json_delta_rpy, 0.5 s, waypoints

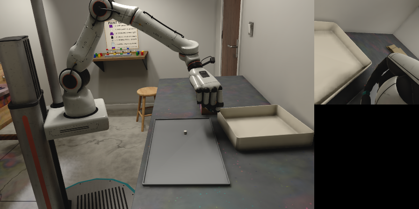R 605 -356 91, 1 -9 -100, 10 -99 9, 0, tips 25 51 154, 26 80 156, 9 64 89, -14 61 80, -31 59 72. Base. Camera 142 -1244 517, 23 90 -36, 96 -27 -6

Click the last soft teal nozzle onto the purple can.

{"arm": {"position": {"x": 41.6, "y": 95.3, "z": 38.5}, "rotation": {"roll": 0.4, "pitch": -0.4, "yaw": 32.3}, "thumb": {"thumb_x": 0.9, "thumb_y": 6.4, "thumb_z": -2.8}, "index": {"index_x": 0.8, "index_y": -5.8, "index_z": -2.8}, "middle": {"middle_x": 0.0, "middle_y": -0.4, "middle_z": 0.3}, "ring": {"ring_x": -0.4, "ring_y": -0.3, "ring_z": 0.1}, "little": {"little_x": 0.6, "little_y": -0.2, "little_z": 0.6}}, "base": {"forward": 0.0, "left": -0.2, "turn_left": 0.0}}
